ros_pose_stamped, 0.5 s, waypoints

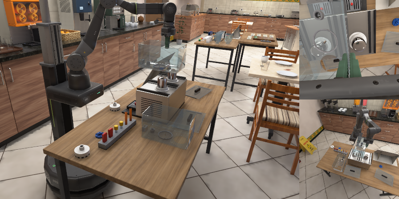R 585 256 428, 0 1 -100, 4 100 1, 3. Base. Camera 1094 -1104 714, -38 83 -42, 90 43 4
pose: {position: {x: 0.5852, y: 0.2557, z: 0.4283}, orientation: {x: 0.019, y: 1.000, z: 0.006, w: 0.002}}
gripper: {position: 0.0029}
base: {forward: 0.0000, left: 0.0000, turn_left: 0.000}

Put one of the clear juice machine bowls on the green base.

pose: {position: {x: 0.5453, y: 0.3694, z: 0.3939}, orientation: {x: 0.001, y: 1.000, z: 0.001, w: 0.001}}
gripper: {position: 0.0001}
base: {forward: 0.0000, left: 0.0002, turn_left: 0.000}
